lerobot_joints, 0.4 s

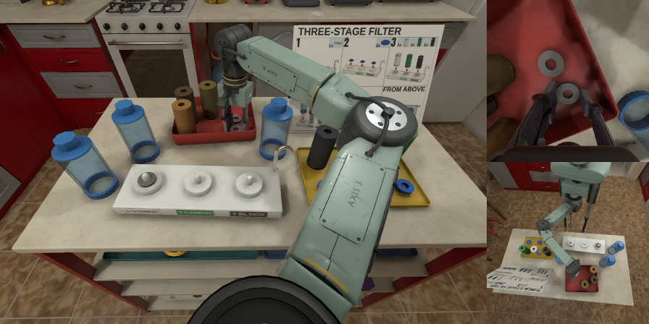R joints 27 100 -85 86 -81 96 -109, 770 161 24, 0 1 -100, -20 -98 -1, 39. Torso joints 605. Base. Head 13 48. Camera 233 17 473, 65 15 -74, 22 -98 0
{"j1.pos": 27.1, "j2.pos": 99.5, "j3.pos": -84.6, "j4.pos": 85.5, "j5.pos": -80.8, "j6.pos": 95.7, "j7.pos": -108.8, "grip.pos": 33, "t1.pos": 605.2, "forward.pos": 0.0, "left.pos": 0.0, "turn_left.pos": 0.0, "pan.pos": 12.7, "tilt.pos": 48.0}

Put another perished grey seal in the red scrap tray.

{"j1.pos": 27.1, "j2.pos": 99.5, "j3.pos": -84.7, "j4.pos": 85.6, "j5.pos": -80.9, "j6.pos": 95.6, "j7.pos": -108.8, "grip.pos": 45, "t1.pos": 605.1, "forward.pos": 0.0, "left.pos": 0.0, "turn_left.pos": 0.0, "pan.pos": 12.5, "tilt.pos": 47.9}
